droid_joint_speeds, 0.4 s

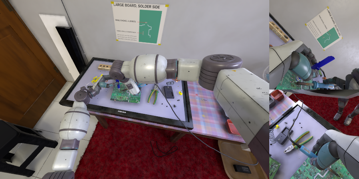R joints 105 17 -99 89 64 -98 -107, 736 -25 719, 67 -27 -69, -74 -29 -60, 13, tips 22 42 153, 29 75 154, 6 75 154. L joints 39 13 1 88 98 -50 6, 758 133 753, 9 -100 -2, -100 -9 -2, 22, tips 21 -38 153, 30 -84 154, 6 -78 154. Torso joints 380. Base. Head 0 52. Camera 228 0 1324, 62 0 -78, 0 -100 0

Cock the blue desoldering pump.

[0.00, 0.00, 0.00, 0.00, 0.00, 0.00, 0.00, 1.00, -0.002, -0.002, 0.002, 0.000, 0.000, 0.000, 0.000, 0.000, 0.000, 0.00, 0.00, 0.00, 0.00, 0.00, 0.00, 0.00, 0.96, 0.001, -0.022, -0.005, 0.000, 0.016, -0.005, 0.000, 0.008, -0.003, 0.000, 0.000, 0.000, 0.000, 0.00, 0.00]
